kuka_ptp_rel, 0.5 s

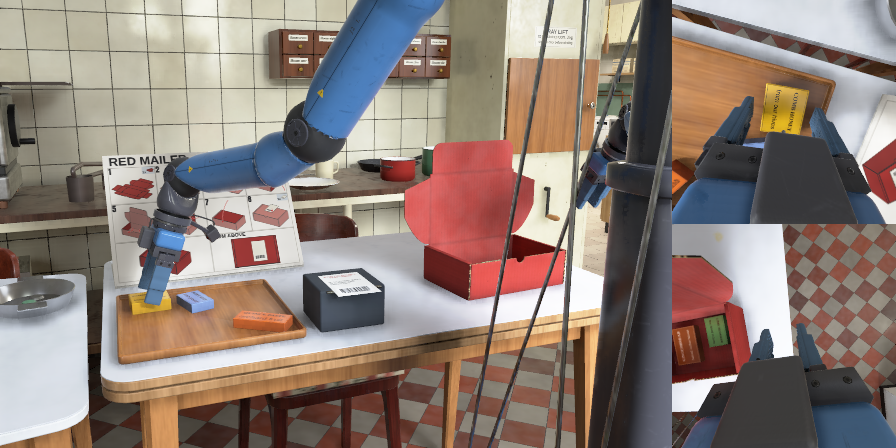R joints 25 -6 117 17 -83 -32, 476 -324 921, 52 9 -85, 16 -99 0, 36. L joints 40 30 49 -18 -70 64, 465 625 800, -6 34 -94, 99 16 0, 82. Torso joints 736. Base. Camera -668 563 1165, 94 -25 -22, -26 -97 0

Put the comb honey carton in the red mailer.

L: PTP_REL {A1 0.02, A2 1.43, A3 -5.14, A4 -0.48, A5 3.52, A6 1.25}
